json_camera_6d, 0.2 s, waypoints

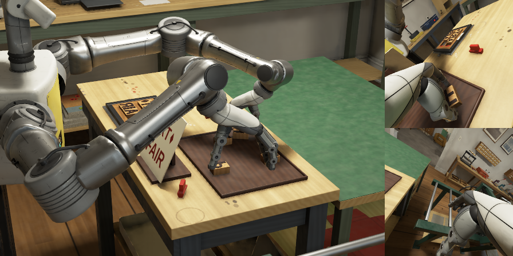R 103 70 1372, 0 90 44, 100 -4 8, 104, tips 9 -10 133, 25 112 135, 7 113 135, -11 113 131. L 155 4 2050, 0 90 44, 99 5 -11, 40, tips 12 -12 134, 16 -89 135, 7 -47 80, -11 -44 71. Base. Camera 928, 0 -90 -44
{"right": {"position": [0.103, 0.070, 1.372], "rotation": [-0.088, -0.434, 0.897, 0.996, -0.041, 0.079], "gripper": 0.104, "thumb": [0.009, -0.010, 0.133], "index": [0.025, 0.112, 0.135], "middle": [0.007, 0.113, 0.135], "ring": [-0.011, 0.113, 0.131]}, "left": {"position": [0.155, 0.004, 2.050], "rotation": [0.116, -0.437, 0.892, 0.993, 0.047, -0.106], "gripper": 0.040, "thumb": [0.012, -0.012, 0.134], "index": [0.016, -0.089, 0.135], "middle": [0.007, -0.047, 0.080], "ring": [-0.011, -0.044, 0.071]}, "base": [0.000, 0.000, 0.000]}

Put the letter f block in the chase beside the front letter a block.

{"right": {"position": [0.103, 0.070, 1.373], "rotation": [-0.089, -0.434, 0.897, 0.996, -0.041, 0.079], "gripper": 0.104, "thumb": [0.009, -0.010, 0.133], "index": [0.025, 0.112, 0.135], "middle": [0.007, 0.113, 0.135], "ring": [-0.011, 0.113, 0.131]}, "left": {"position": [0.155, 0.004, 2.050], "rotation": [0.116, -0.438, 0.892, 0.993, 0.046, -0.106], "gripper": 0.033, "thumb": [0.013, -0.017, 0.134], "index": [0.016, -0.081, 0.135], "middle": [0.007, -0.047, 0.080], "ring": [-0.011, -0.044, 0.071]}, "base": [0.000, 0.000, 0.000]}
